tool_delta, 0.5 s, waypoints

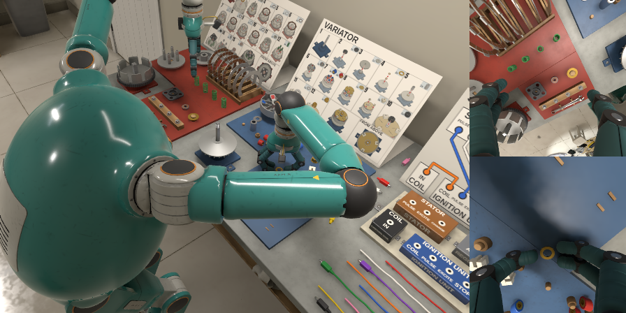R 158 786 729, 0 100 0, -99 0 12, 24, tips 0 -22 129, 12 20 130, -12 20 130. L -104 614 1032, -1 100 0, 6 0 -100, 122, tips 0 70 146, 12 -69 147, -12 -69 147. Base. Camera 1644, 3 71 70, 100 -4 0

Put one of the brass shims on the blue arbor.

R500499500500500500486t500506500i500491500m500491500 L500500500500500500501t500500500i500500500m500500500 B500500500
